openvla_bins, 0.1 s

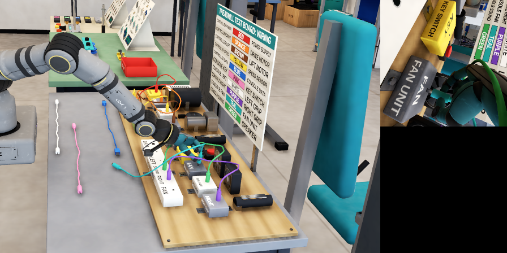R 38 101 1536, 68 72 -11, 46 -31 83, 2, tips 14 29 90, 17 48 92, 5 38 53. Base. Camera 1542, 7 -92 -38

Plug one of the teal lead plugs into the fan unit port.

127 128 128 128 128 128 0 128 128 128 128 128 128 128 128 128 128 128 128
